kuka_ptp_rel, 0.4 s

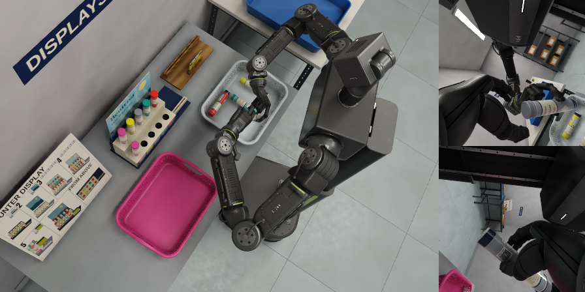R joints 40 55 -75 124 128 -47 -141, 278 -17 290, 17 82 -54, -89 36 27, 23, tips 13 23 104, 20 58 105, 6 58 105, -8 35 47, -18 35 43. L joints 33 56 -47 127 127 -52 -88, 324 44 383, 5 -69 -72, 47 66 -59, 54, tips 12 -6 104, 20 -72 105, 5 -72 105, -8 -34 55, -18 -33 50. Torso joints 908. Base. Camera 390 704 1641, -1 -38 -93, -94 -31 14

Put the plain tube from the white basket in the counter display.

R: PTP_REL {A1 -0.06, A2 0.04, A3 0.12, A4 0.05, A5 -0.02, A6 -0.05, A7 0.07}
R: GRIP(8.1)
L: PTP_REL {A1 -0.01, A2 -0.13, A3 -0.09, A4 0.06, A5 -0.21, A6 0.11, A7 0.14}
L: GRIP(54.2)
